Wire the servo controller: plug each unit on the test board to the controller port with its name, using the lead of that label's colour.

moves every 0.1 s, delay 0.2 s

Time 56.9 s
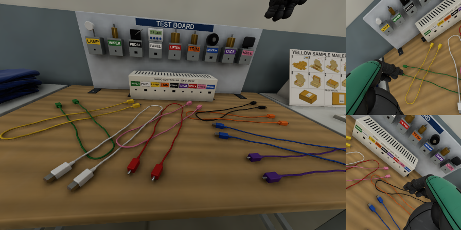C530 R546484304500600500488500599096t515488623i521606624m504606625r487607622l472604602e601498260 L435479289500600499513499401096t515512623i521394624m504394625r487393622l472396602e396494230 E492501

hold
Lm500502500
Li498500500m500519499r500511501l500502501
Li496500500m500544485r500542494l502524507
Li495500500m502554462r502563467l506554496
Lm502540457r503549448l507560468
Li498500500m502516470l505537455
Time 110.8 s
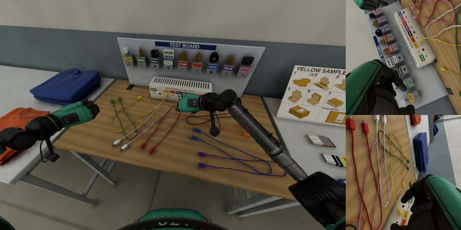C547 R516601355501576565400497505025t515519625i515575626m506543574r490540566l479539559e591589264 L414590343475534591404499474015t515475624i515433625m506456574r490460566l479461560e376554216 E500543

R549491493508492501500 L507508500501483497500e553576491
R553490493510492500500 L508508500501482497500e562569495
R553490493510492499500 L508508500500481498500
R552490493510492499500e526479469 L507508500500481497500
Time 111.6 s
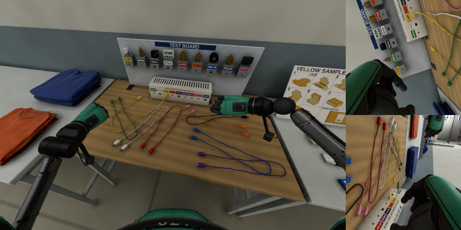C547 R550593350487560579401498485025t515519625i515575626m506543574r490540566l479539559e616575242 L417596342442537573424506436015t515475624i515433625m506456574r490460566l479461560e419601213 E500543

R552491493509493499500 L505508500499482497500e535507511
R549492494509493499500 L505509501499482496500e530505513
R542493495508494499500 L505508501499482496500e524503514
R534495496506495499500 L505508501499482496500e517502516
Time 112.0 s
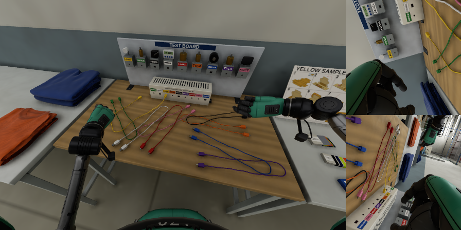C547 R575588347477546586404503472025t515519625i515575626m506543574r490540566l479539559e618574233 L420600341425541552447510416015t515475624i515433625m506456574r490460566l479461560e439606217 E500543

R522497497504497500500 L504508500499481496500e510502518
R510499499 L504508501499481496500e504501521
L504508501499482496500e500501523
L504508501499482496500e498500525
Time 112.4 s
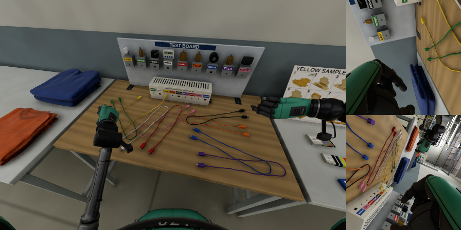C547 R590585345470537588406507465025t515519625i515575626m506543574r490540566l479539559e617575232 L421604341417547529473511404015t515475624i515433625m506456574r490460566l479461560e447607224 E500543

L504508501499482496500e496499527
L504507501498482495500e495498529
L504508501498482495500e495496530
L504508501498482495500e495495530
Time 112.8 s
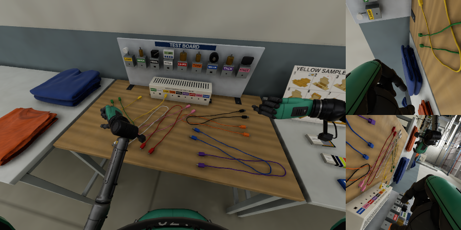C547 R590585345470537588406507466025t515519625i515575626m506543574r490540566l479539559e617575232 L423608340415551508497511401015t515475624i515433625m506456574r490460566l479461560e447607235 E500543

L503508501498483495500e496493530
L503509500498483494500e499493528
L503508500498482494500e507492526
L503508501498482494500
